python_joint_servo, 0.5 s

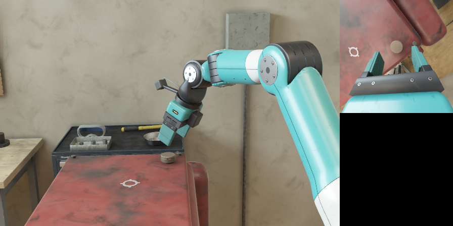R joints 66 31 76 -22 49 166, 535 -602 82, 38 -24 -90, -53 -85 0, 68. Torso joints 913. Camera 524 503 441, 2 -96 -26, -100 -1 -3
arm.servo_j([1.154, 0.539, 1.327, -0.385, 0.847, 2.891])
arm.gripper.move(0.068)
torso.move(0.913)

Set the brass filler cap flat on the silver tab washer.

arm.servo_j([1.130, 0.602, 1.337, -0.343, 0.777, 2.864])
